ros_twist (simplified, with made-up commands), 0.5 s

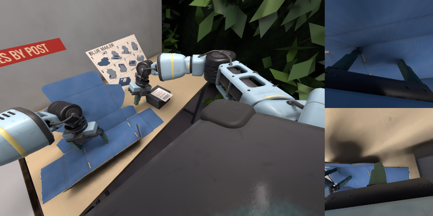R 587 -220 63, 9 39 -92, -2 -92 -39, 0. L 526 62 16, -11 5 -99, -43 -91 0, 109. Base. Head -40 48. Camera 148 -50 509, 51 -43 -74, -64 -77 0

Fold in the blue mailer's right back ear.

right_twist: {linear: {x: 0.028, y: 0.071, z: -0.039}, angular: {x: 0.22, y: -0.02, z: -0.01}}
right_gripper: {position: 0.000}
left_twist: {linear: {x: 0.000, y: 0.000, z: 0.000}, angular: {x: 0.00, y: 0.00, z: 0.00}}
left_gripper: {position: 0.110}
cmd_vel: {linear: {x: 0.000, y: 0.000}, angular: {z: 0.000}}
head: {pan: 0.00, tilt: 0.00}
